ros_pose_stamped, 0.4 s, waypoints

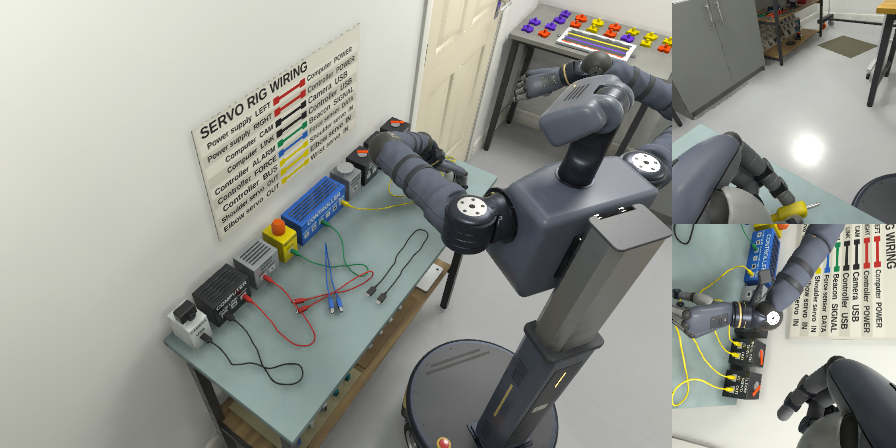R 508 -220 341, 67 -4 -74, 6 100 0, 17, tips 15 25 124, 15 69 125, 6 43 74, -10 40 66, -22 39 60. L 451 -29 39, -50 3 -87, 7 100 0, 2, tips 15 -35 124, 16 -57 125, 7 -45 63, -10 -42 56, -22 -42 51. Base. Camera -531 743 1172, 64 -23 -73, -33 -94 0
right_pose: {position: {x: 0.5077, y: -0.2195, z: 0.3407}, orientation: {x: 0.026, y: 0.933, z: -0.011, w: 0.358}}
right_gripper: {position: 0.0167}
right_thumb: {thumb_x: 0.0149, thumb_y: 0.0245, thumb_z: 0.1242}
right_index: {index_x: 0.0153, index_y: 0.0689, index_z: 0.1255}
right_middle: {middle_x: 0.0061, middle_y: 0.0435, middle_z: 0.0744}
right_ring: {ring_x: -0.0101, ring_y: 0.0400, ring_z: 0.0658}
right_little: {little_x: -0.0217, little_y: 0.0391, little_z: 0.0595}
left_pose: {position: {x: 0.4512, y: -0.0294, z: 0.0394}, orientation: {x: -0.033, y: -0.965, z: -0.008, w: 0.259}}
left_gripper: {position: 0.0018}
left_thumb: {thumb_x: 0.0154, thumb_y: -0.0346, thumb_z: 0.1236}
left_index: {index_x: 0.0159, index_y: -0.0575, index_z: 0.1251}
left_middle: {middle_x: 0.0066, middle_y: -0.0454, middle_z: 0.0630}
left_ring: {ring_x: -0.0101, ring_y: -0.0419, ring_z: 0.0564}
left_little: {little_x: -0.0219, little_y: -0.0419, little_z: 0.0509}
base: {forward: 0.0000, left: 0.0000, turn_left: 0.000}

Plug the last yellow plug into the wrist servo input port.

right_pose: {position: {x: 0.5080, y: -0.2194, z: 0.3413}, orientation: {x: 0.027, y: 0.933, z: -0.011, w: 0.358}}
right_gripper: {position: 0.0164}
right_thumb: {thumb_x: 0.0150, thumb_y: 0.0246, thumb_z: 0.1243}
right_index: {index_x: 0.0154, index_y: 0.0684, index_z: 0.1256}
right_middle: {middle_x: 0.0060, middle_y: 0.0436, middle_z: 0.0745}
right_little: {little_x: -0.0214, little_y: 0.0392, little_z: 0.0595}
left_pose: {position: {x: 0.4540, y: -0.0261, z: 0.0486}, orientation: {x: -0.042, y: -0.965, z: -0.010, w: 0.259}}
left_gripper: {position: 0.0000}
left_thumb: {thumb_x: 0.0163, thumb_y: -0.0467, thumb_z: 0.1196}
left_index: {index_x: 0.0180, index_y: -0.0454, index_z: 0.1208}
left_middle: {middle_x: 0.0066, middle_y: -0.0453, middle_z: 0.0628}
left_ring: {ring_x: -0.0102, ring_y: -0.0421, ring_z: 0.0563}
left_little: {little_x: -0.0214, little_y: -0.0415, little_z: 0.0510}
